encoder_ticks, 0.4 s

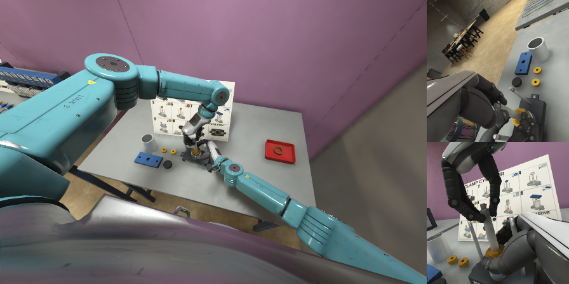R joints 32 4 -73 70 -44 -12 138, 424 183 75, 2 87 -50, 98 9 19, 34, tips 17 23 124, 21 68 125, 4 75 126. L joints 88 17 -112 72 103 -103 -164, 428 185 151, 0 0 -100, 78 -62 0, 8, tips 15 -35 124, 24 -57 125, 6 -58 125. Torso joints 438. Base. Head 14 54. Camera 102 18 635, 57 14 -81, 25 -97 0
2408,2093,1213,2840,1551,1907,3620,34,17,23,124,21,68,125,4,75,126,3049,2239,778,2863,3224,881,177,8,15,-35,124,24,-57,125,6,-58,125,438,0,0,2048,2210,2666

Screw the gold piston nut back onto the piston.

2409,2093,1212,2841,1552,1906,3620,18,17,32,123,21,66,125,4,68,125,3047,2249,794,2853,3250,878,229,0,16,-44,121,23,-51,123,6,-51,123,438,0,0,2048,2211,2666
